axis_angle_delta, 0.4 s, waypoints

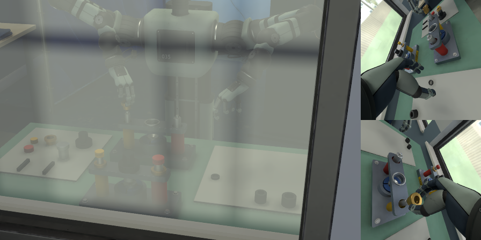R 452 -87 194, 0 0 -100, 77 64 0, 30, tips 13 16 104, 20 59 105, 5 59 105, -8 37 46. L 451 247 172, 0 0 -100, -59 81 0, 56, tips 12 -5 105, 20 -73 105, 5 -73 105, -9 -34 55. Base. Camera 1944 450 844, -88 -21 -42, -23 97 -1

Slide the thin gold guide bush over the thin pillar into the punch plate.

right position: 0.0 0.1 -0.4; rotation: -0.74 -0.68 0.00 3.3; gripper: 1.6; thumb: 0.1 1.5 -0.3; index: -0.1 -0.6 -0.2; middle: 0.1 -0.7 -0.2; ring: 0.0 0.0 0.0
left position: 0.0 0.0 0.0; gripper: 5.6; thumb: 0.0 0.1 0.0; index: 0.0 0.0 0.0; middle: 0.0 0.0 0.0; ring: 0.0 0.0 -0.1
base: 0.0 0.0 0.0
